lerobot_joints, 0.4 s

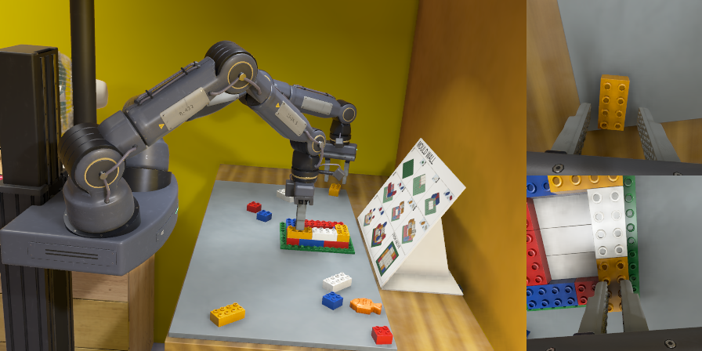R joints -37 69 -6 71 -14 53 41, 488 112 73, 0 0 -100, 7 -100 0, 13. L joints 33 69 8 26 -25 76 -126, 593 544 61, 0 0 -100, -99 16 0, 48. Torso joints 549. Base. Camera 475 -1299 666, -6 95 -32, 99 9 7
{"right_j1.pos": -37.4, "right_j2.pos": 68.9, "right_j3.pos": -5.5, "right_j4.pos": 70.7, "right_j5.pos": -14.4, "right_j6.pos": 53.1, "right_j7.pos": 40.7, "right_grip.pos": 11, "left_j1.pos": 33.3, "left_j2.pos": 68.6, "left_j3.pos": 8.1, "left_j4.pos": 26.1, "left_j5.pos": -25.4, "left_j6.pos": 75.7, "left_j7.pos": -125.9, "left_grip.pos": 43, "t1.pos": 548.6, "forward.pos": 0.0, "left.pos": 0.0, "turn_left.pos": 0.0}

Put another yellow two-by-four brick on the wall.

{"right_j1.pos": -37.7, "right_j2.pos": 67.9, "right_j3.pos": -5.6, "right_j4.pos": 71.4, "right_j5.pos": -14.3, "right_j6.pos": 53.3, "right_j7.pos": 40.8, "right_grip.pos": 11, "left_j1.pos": 33.6, "left_j2.pos": 70.0, "left_j3.pos": 8.0, "left_j4.pos": 25.5, "left_j5.pos": -25.4, "left_j6.pos": 74.8, "left_j7.pos": -125.9, "left_grip.pos": 43, "t1.pos": 547.2, "forward.pos": 0.1, "left.pos": 0.1, "turn_left.pos": 0.0}
